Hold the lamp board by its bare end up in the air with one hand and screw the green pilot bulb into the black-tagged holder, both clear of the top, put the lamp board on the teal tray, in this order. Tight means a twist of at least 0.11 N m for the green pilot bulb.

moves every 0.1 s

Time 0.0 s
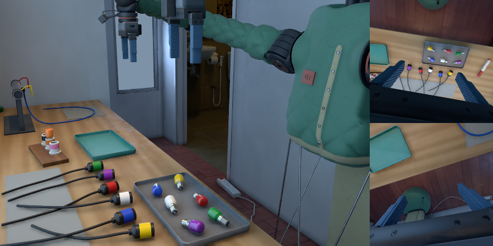C515 R449532571500600500463500593110e510496679 L498519441500600500537500407110e582483349

R501500499 L501501499500500500494
R500500496500501501500 L502500499500501500500
R499500491500503502500 L502500498501503499490
R496500481499507503500 L503501495501505497500
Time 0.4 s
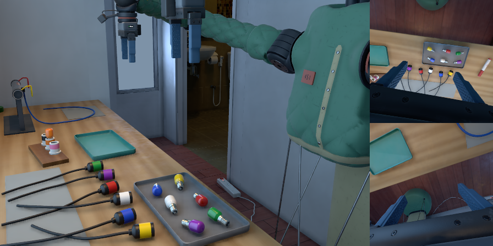C515 R448532569499600500464500593110e509496678 L499518441501600500536500407099e583483349

R491500470499511505500 L504503492501508495496
R487502459498515507500 L505506490502512493500
R485506453498517508500e475477466 L506509488502515491495
R484510449499519508500 L507515486502517489500
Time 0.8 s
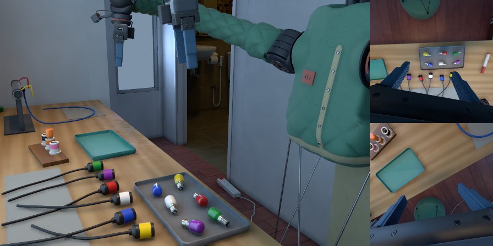C515 R442533550489599499488499599110e500488668 L500521436513599502516499401090e582487348

R484513450499518509500 L507519485501518488496e494509500
R485518451500518509500 L507525484500519488500e497497502
R485519452500518509500 L507528485500518489496e499487505
R485520453500518509500 L507531485499517490500e498483507
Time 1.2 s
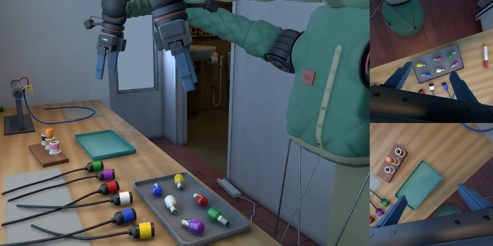C515 R435541530477597504515499599110e489480649 L503532430530595496489500401082e581486349

R485521454501518509500 L507531485498517490495e495482509
R485522453502518509500 L506531484498517490500e492480512
R485521454503518508500 L505532484497517490496e489480514
R485521454503518508500 L505532484496517490500e486485514
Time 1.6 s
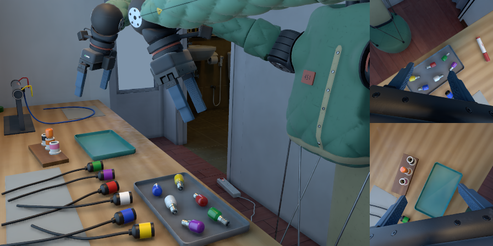C515 R429549512469594514538499592110e478475624 L505545424541590485467500406073e579478353

R486521455503517508500 L505531484496517491497e485487514
R486522454504518508500 L505532484495517491500e483492514
R486521454505518508500 L504531484494517491500e481501511
R486521454505518507500 L504530484494516492500e481509508
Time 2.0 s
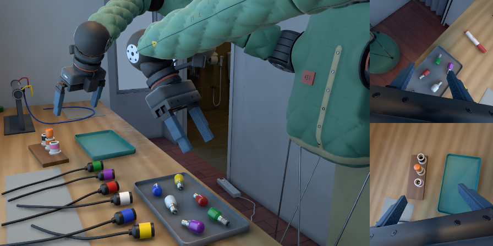C515 R421559490465589530564499577110e470474595 L506560416548581466442500418070e573475358

R487521455505518506500 L503527486494515493500
R488519459505516506500 L503522489495513494500
R490517465505514505500 L502517492496510496500
R493512473504511504500 L502512494497507497500
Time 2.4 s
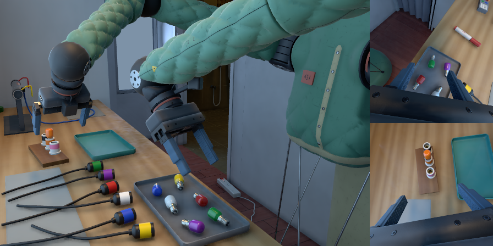C515 R416567473468583545580499560110e467480566 L507568411547574453429500430070e568478360

R496508483502507503500 L501508497498504498500
R498504492501503502500 L501504499499502499500
R499502498 L501502501
hold
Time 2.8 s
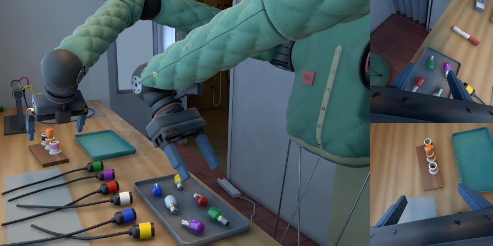C515 R415568469468582548583500556110e467482558 L507570410547573451427501432070e567479360

hold
L500500501
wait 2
R501500503 L501500502
hold
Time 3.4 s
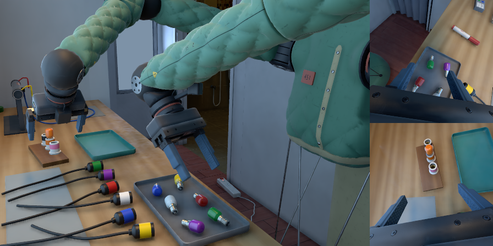C515 R415568469468582548583500556110e467482558 L507570410547573451427501432070e567479360

hold
hold
R499505503500500500488 L502505499500500500476
R496512506500500500478 L505511496500500500463
R493523511 L509520492
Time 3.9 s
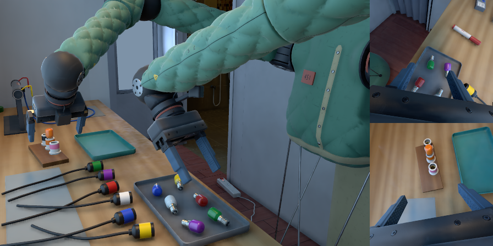C515 R414571471468582548583500556103e467483559 L508572409547573451427501432070e567481359

R490530515 L512526489500501500500e503512493
R490534516 L512528488
R491531514 L510525490
R495526510500499500500 L508522493
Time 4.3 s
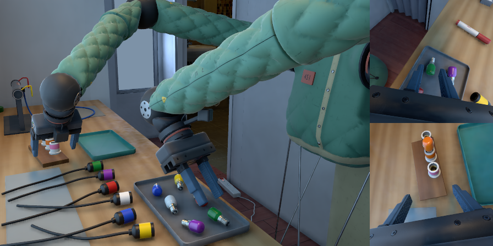C515 R410584476468582548583500556088e464490561 L512583404547573450426501432033e570486356

R498520506 L506517496
R499513503 L503512498
R500509502 L502508499
R500504501 L501504500
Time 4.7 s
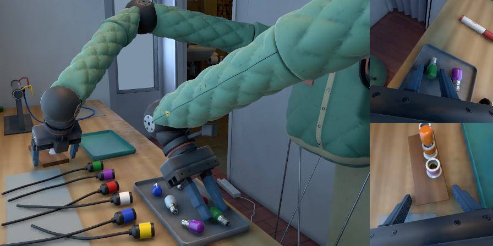C515 R409590478468582548582499557088e463494562 L514589403547573450426501432033e570489354

hold
hold
R501500501
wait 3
R501500500
hold
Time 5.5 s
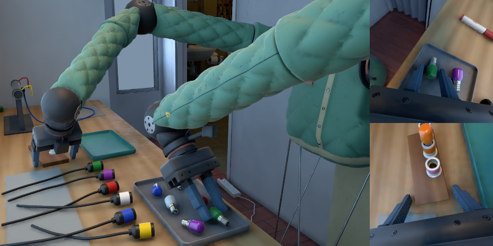C515 R409590478467582548582500557088e463494561 L514589402546573450426501432033e570489354

L501500501
hold
hold
R501501501500500500460 L501500501499500500467
R501501501500500500460
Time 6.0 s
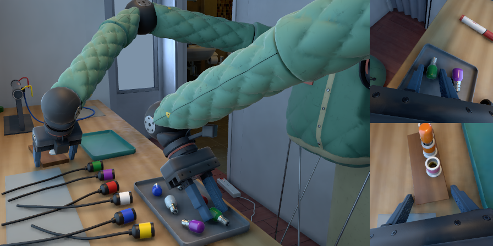C515 R409590478467582548582499557081e463494561 L514589402546573450426501432033e570489354

R501500501500500500460 L500500501
R500500501499500500490
R500500501499500500490
R501500501500500500490
hold
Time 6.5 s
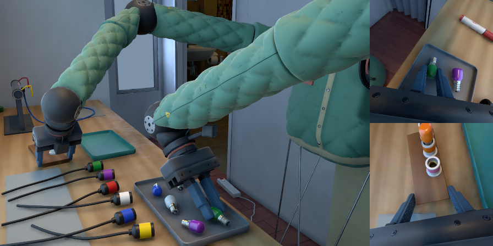C515 R409590478468582547582500557069e463494562 L514589402547573450426500432020e569489355

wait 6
L501500501
hold
hold
R500496501 L501496500
R500490501e502495496 L501490500e502493501
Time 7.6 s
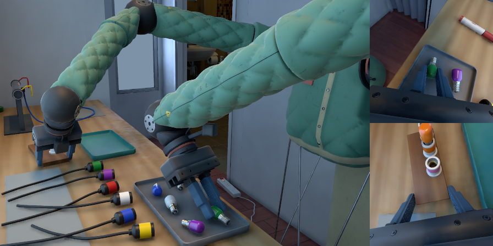C515 R409589478468582547582500557069e463494562 L514588402546573450426500432020e570489354

R501482501 L501481501e504489501
R502478501 L501475502e505488501
R501480501 L501478501e504490501
R500487501 L501486501500500500500
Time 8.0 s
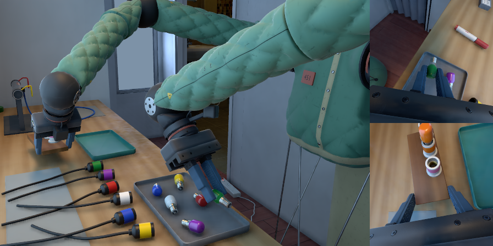C515 R409581478468582547582500557069e465489563 L514579402546573450426500432020e573484355

R500495501 L500493501
hold
hold
R501499501501500501500
R501499501501501501500 L500500502
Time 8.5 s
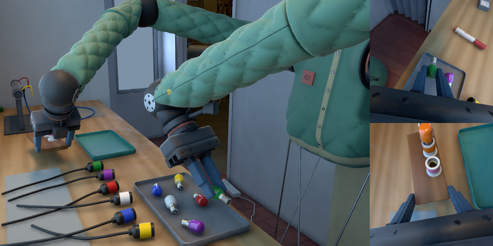C515 R409581478468582547582500557069e465488563 L514578402546573450426500432020e573483354

R501497503500503501500 L499498506501498501500
R501495506500507500500 L496495511502495503500
R503490512500514500500 L491489519504490506500
R505487516500522500500 L486483528506484508500
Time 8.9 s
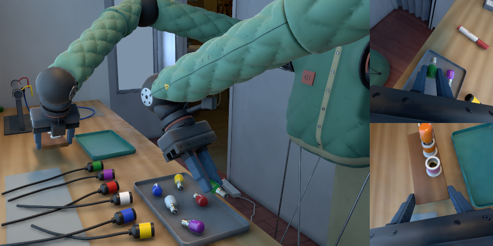C515 R410578480473582551588500547069e465488563 L512575407546577456432499427020e573483355

R506484520500527500500 L482478536507479510500e493495506
R506482523501531500500 L478475543508476512500e492492508
R507483524501532500500 L476473545507475513500e493491508
R507486523501533500500 L476473544506475514500e494491508
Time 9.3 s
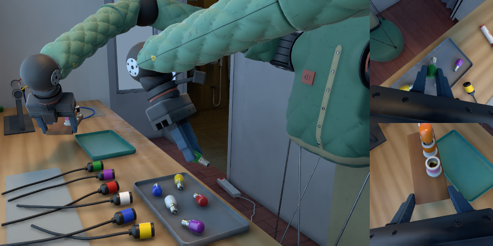C515 R412572487494582557599500511069e465487567 L504566421545586476455499411020e571479357

R507490521501532500500 L475473543505475515500e494490508
R507494521500533500500 L474472544504474516500e494487510
R507497520500532500500 L475473542502475515500e493485512
R507499520501532500500 L475473541501475515500e492482515
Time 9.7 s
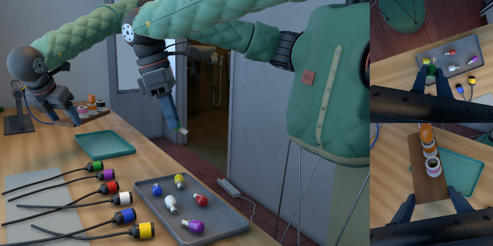C515 R415568497524582552591500458069e464489574 L492553441528596497496498400020e569472362

R506500520501532500500 L473472542499474516500e490477520
R506501519500532500500 L473476541497474516500e487475524
R506500518500532500500 L472481541496474516500e483472531
R505500518500532500500 L472486541494473516500e480469538
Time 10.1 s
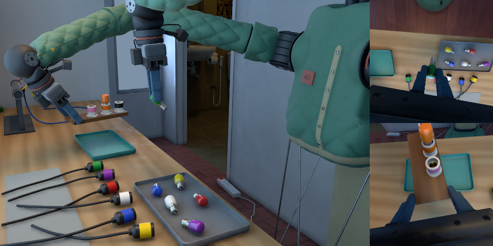C515 R417568505545582535560501420069e463491586 L480543459505600500535498406020e565460372

R505500517500532499500 L471493542492472516500e475468548
R504500518500533499500 L470497544490471516500e470465561
R504500517500532500500 L470499544488470515500e468465572
R503500517500532500500 L472499542486470514500e466472578
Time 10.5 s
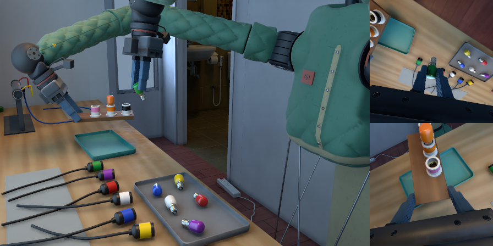C515 R419568512556582510516501401069e465492602 L467541477487598484570498429020e554445397

R503499516500532500500 L473499541485470512500e459493573
R502499515499532500500 L474499540484471510500e453514565
R502500513499529500500 L475500539483471508500e455516573
R501500512500524499500 L477500536484473507500
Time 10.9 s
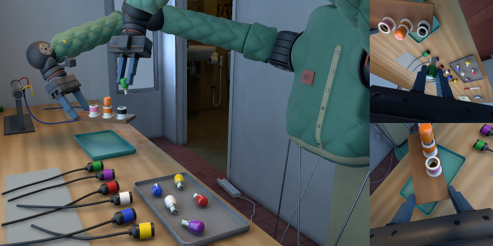C515 R419568518555582486475500403069e470492620 L457540493485590459592498461020e537445427

R502498509500517500500 L483503528486477505500
R502498505500511500500 L488508516489483503500
L492512503493490502500
L496513494497495502500
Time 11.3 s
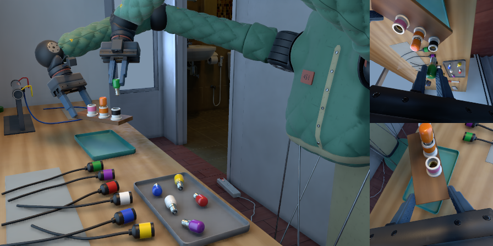C515 R419568521551582473453500412069e473492627 L449543503496579439600499493020e529449449

R501500499 L500511492499498501500
R501500500499500500500 L501507495
L501503498
R502499501 L502501499
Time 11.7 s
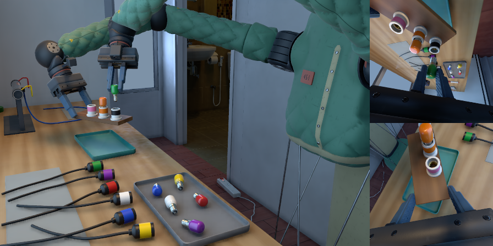C515 R419568521550582473453500412069e473492628 L448546501497579439600500495020e528450449

R502499500500500499500
hold
hold
hold
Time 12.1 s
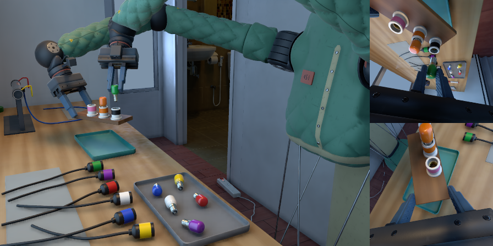C515 R419568521551582473453500412069e473492628 L449546501497579439600500495020e528450449

R501499499 L501500499
R502499498e498499494 L502500498
hold
hold
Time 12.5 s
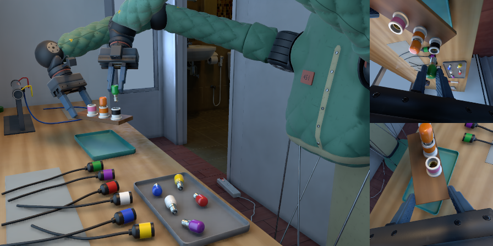C515 R420568521551582473453500412069e473491627 L449546500497579439600500495020e528450448

hold
R501500500 L501504500e496504505
L500508499e495506505
L500511499
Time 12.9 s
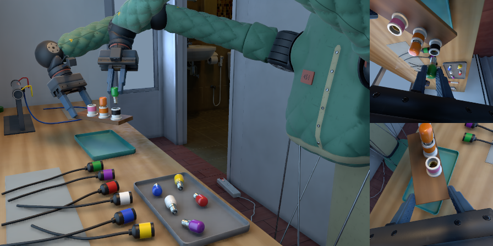C515 R420568521551582473453500412069e473491627 L448548500497579438600500495020e528450449

L501513499
L501513500
L501511500
L501508500
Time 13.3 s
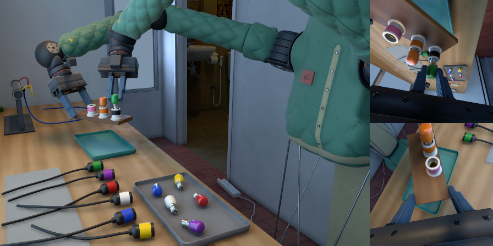C515 R420568521551582473453500412069e473491627 L448553500497579439600500495020e526453449

L502505499
L502503499
hold
hold
L501500500500500500513
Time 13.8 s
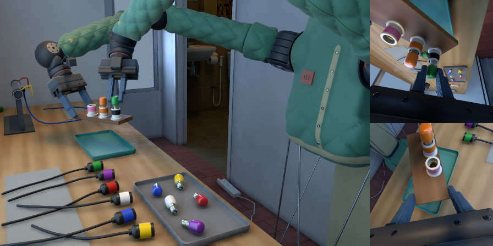C515 R420568521551582473453500412069e473491627 L448554500496579439600501495020e526454449

hold
hold
hold
L502501499505500499500
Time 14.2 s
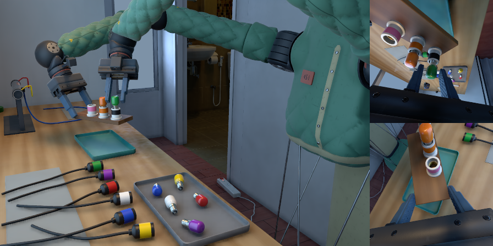C515 R420568521551582473453500412069e473491627 L448554500496579439600501495033e525454449

L502502499513500499500
L501503499522500499500e502512455
L501503499528500499500
L501502500530499499500
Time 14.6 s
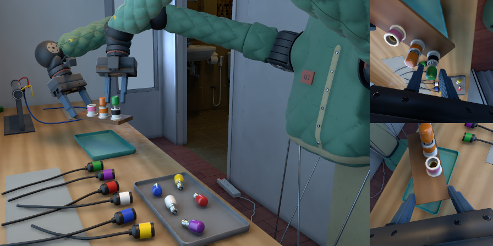C515 R420568521551582473453500412069e473491627 L448555500498593463600500495033e527458432

L501501500528497499500
L501501501523495499500e504525457
L502501502517492500500
L502500501511493500500
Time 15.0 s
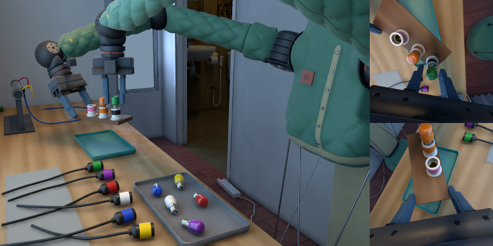C515 R419568521551582473453500412069e473491627 L448556501500600496600500502033e529466413

R501499500 L501500500505496500500
hold
hold
hold
L502500499500500500467
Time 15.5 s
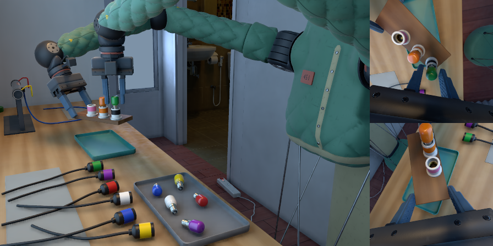C515 R419568521551582473453500412069e473491627 L448556501500600500600500506033e530468410

hold
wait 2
R502500499
hold
hold
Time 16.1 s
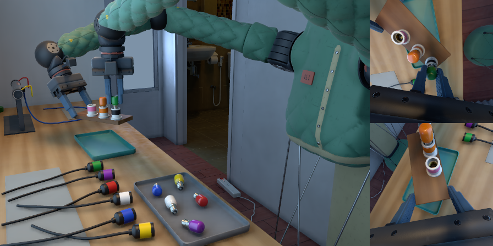C515 R420568521551582473453500412069e473491627 L448556501500600500600500506020e530468410

hold
L501500500500524501500
L501500500500548501500e493521493
L501501499500556500500
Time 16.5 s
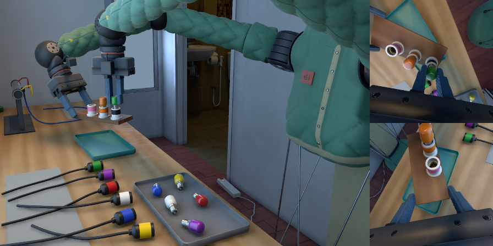C515 R420568521551582473453500412069e473491627 L448556501500600500596500471020e529471408

L501500499500557500500e493524493
L501501500500558500500
R501499500 L501500500500557500500e493522496
L501501500500557500500
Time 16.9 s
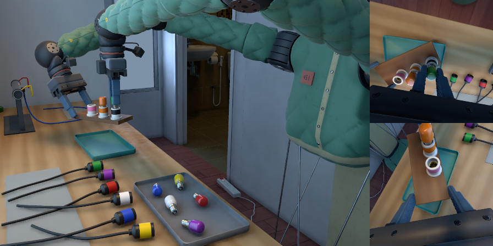C515 R419568521551582473453500412069e473492627 L448555501499600500532501405020e527480404

L502501500500558499500e494520497
L502501499499557500500
L501500499499556500500e494517500
L501501499499555500500
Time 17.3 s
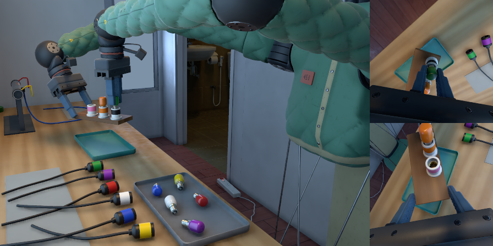C515 R419568521551582472453499412069e473492628 L448556501500600501460501408020e526488402

L502500500499555500500e495515501
L502501499499555501500
L501500499499554501500e496512501
L501501499500556501500
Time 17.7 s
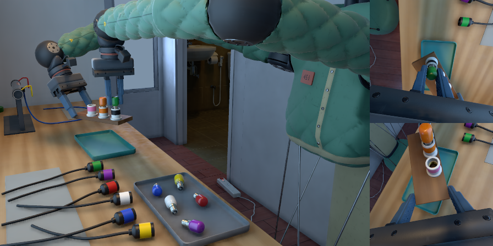C515 R419568521551582472453499412069e473492628 L448556501501600501403501475020e525494401

L501499500500555501500e496513501
L501500499500555501500
L501500500500555501500e497511501
L501500500500556501500
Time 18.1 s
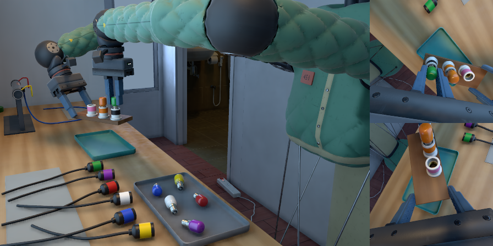C515 R419568521551582473453500412069e473491627 L448556501501600500411501545020e524498400

L501499500500555501500e497511501
L501500499501555501500
L501500499501555501500e498510500
L501500500501554501500
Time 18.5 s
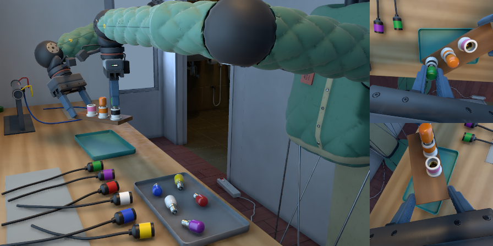C515 R419568521551582473453500412069e473491627 L448556501501600499482501598020e523502400

L501499500501555501500e498511500
L501500500501555500500
L501500499501552500500e498509501
L501501500501532500500
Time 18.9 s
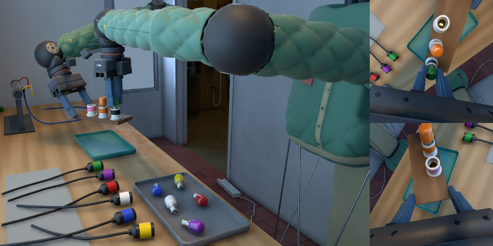C515 R419568521552581473453501412069e473491627 L448556501500600499554500584020e523506400

L501500500501512500500
hold
hold
L502500500500500500513
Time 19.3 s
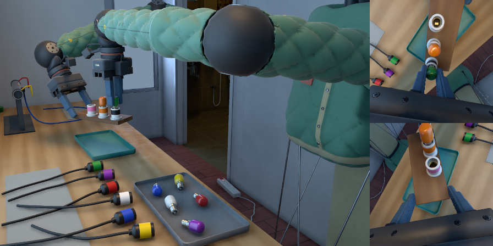C515 R419568521551581473453501412069e473491627 L448556501500600499558500582020e523506399

hold
hold
hold
L501500499501496500500
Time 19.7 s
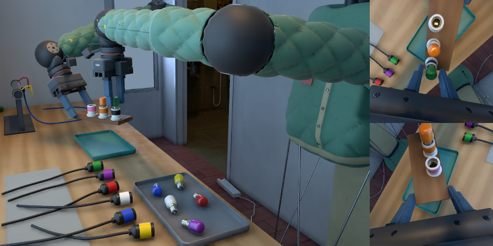C515 R419568521551582473453500412069e473491627 L448556501500600499557500582033e523506400

L501500499500477500500
L501500500500457500500e499495503
L501500500500447501500
L501500499500445501500e500493502
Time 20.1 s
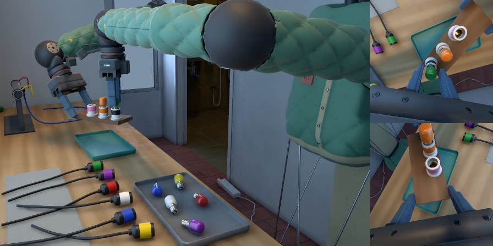C515 R419568521551582473453500412069e473491627 L448556501500600500498500600033e523504399

L502501499500446500500
L502499500500446500500e499493504
L502500500500445500500
L501500500500445500500e500493503
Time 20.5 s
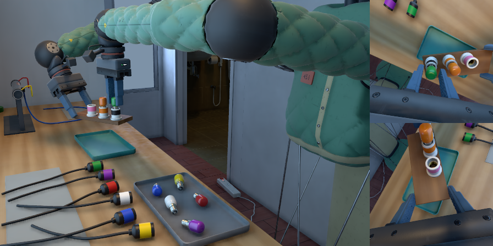C515 R419568521551582473453500412069e473491627 L448556501500600500426500567033e524500400

L501500499500445500500
L501499499500445500500e500491504
L502501500500445500500
L501500500500446500500e500491504
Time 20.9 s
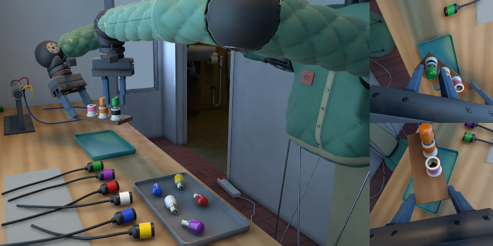C515 R419568521551582473453500412069e473491627 L448556501500600500400500493033e524496400

L501500500500444500500
L501500499500445500500e501489504
L502500499500445500500
L501499499500444500500e501487505
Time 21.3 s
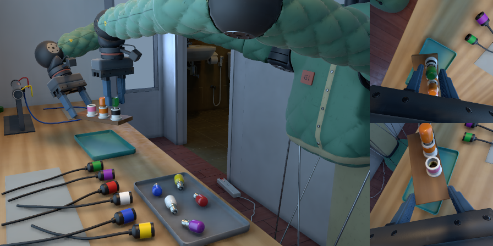C515 R419568521551582473453500412069e473492627 L448556501500600500437500422033e525491401

L501500500500444500500
L501499499500445501500e501488505
L502501499500444500500e501488506
L502500499500443500500
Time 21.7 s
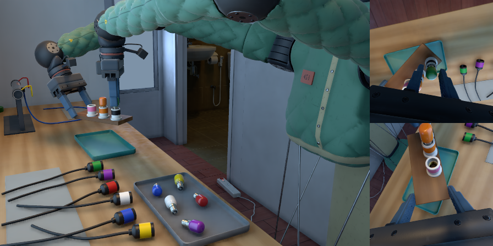C515 R419568521551582473453500412069e473491627 L448556501500600500514500401033e526484403

L501500500500443500500e501486508
L501500499500442500500
L501499500500442501500e502483510
L502500500500442501500
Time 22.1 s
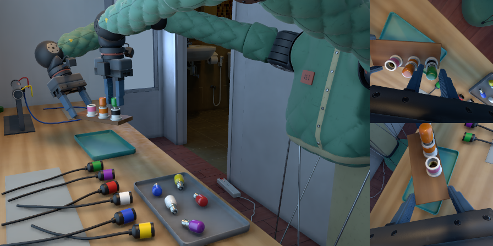C515 R419568521551582473453500412069e473491627 L448556501500600500579500438033e528476406

L502499500500444500500e502483511
L501500499500447500467
L501500499500466500500
hold
